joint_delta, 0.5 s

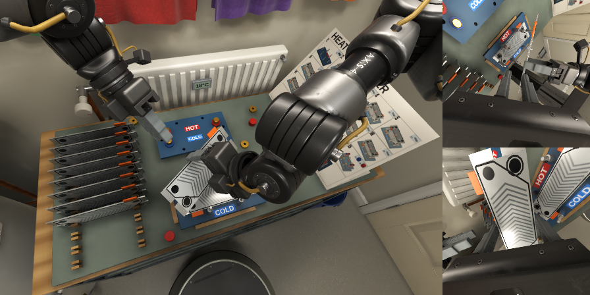R joints 91 9 -108 129 -65 -46 -102, 436 3 192, 46 39 -80, -66 -45 -60, 75. L joints 98 16 -108 74 -67 50 101, 513 74 254, -48 -41 -78, -62 -46 63, 22. Torso joints 812. Base. Camera 267 73 638, 42 -25 -87, -32 -94 12

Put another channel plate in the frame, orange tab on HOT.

R529454500434438688685491 L524592451685511321397501 T499 B500500500
